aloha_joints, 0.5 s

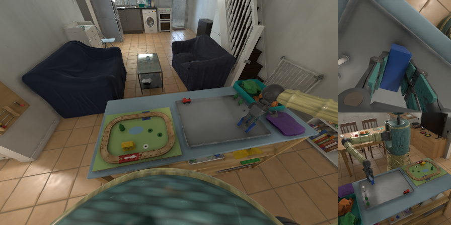R joints 114 76 57 114 -88 -79 2, 623 -466 83, -1 1 -100, -56 83 1, 34. Torso joints 573. Base. Camera 130 6 661, 68 6 -74, 9 -100 0
[1.990, 1.318, 0.994, 1.987, -1.538, -1.376, 0.042, 0.31, 0.573, 0.000, 0.000, 0.000]

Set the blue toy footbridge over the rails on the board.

[2.035, 1.295, 1.008, 2.005, -1.499, -1.419, 0.085, 0.00, 0.573, 0.000, 0.000, 0.000]
